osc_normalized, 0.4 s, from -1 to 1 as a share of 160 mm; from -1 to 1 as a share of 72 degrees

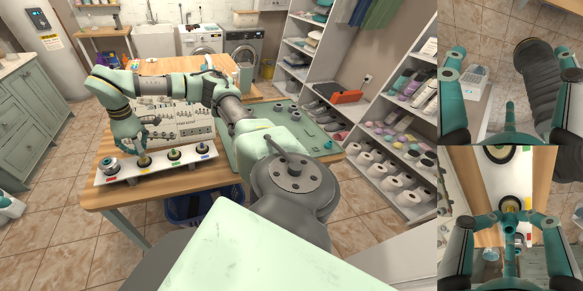R 510 -278 125, 0 0 -100, -17 98 0, 27, tips 0 -22 146, 18 10 146, -19 11 146. L 483 88 261, 0 0 -100, 0 -100 0, 142, tips 0 82 147, 71 -41 147, -71 -41 147. Base. Head -59 45. Camera 68 -71 557, 36 -61 -71, -86 -51 0

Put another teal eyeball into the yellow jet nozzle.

[-0.006, 0.001, -0.056, 0.000, 0.000, 0.000, 0.83, 0.000, 0.000, 0.000, 0.000, 0.000, 0.000, 0.000, 0.000, 0.000, 0.000, 0.000, 0.000, 0.000, 0.000, 0.000, -1.00, 0.000, 0.000, 0.000, 0.000, 0.000, 0.000, 0.000, 0.000, 0.000, 0.000, 0.000, 0.000, 0.000, 0.000]
